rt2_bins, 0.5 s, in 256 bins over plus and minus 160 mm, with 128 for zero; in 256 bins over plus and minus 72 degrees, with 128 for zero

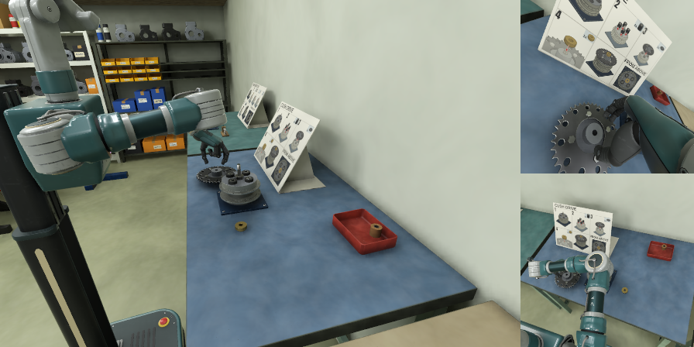R 443 193 90, 0 0 -100, 94 -34 0, 52, tips 14 13 124, 24 80 125, 6 80 125, -10 40 66, -21 39 60. Base. Camera 309 -816 480, 28 87 -41, 95 -32 -3

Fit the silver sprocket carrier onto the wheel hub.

0 128 130 124 128 128 128 118 128 128 128 128 128 128 128 128 128 128 128 128 128 128 128 128 128 128
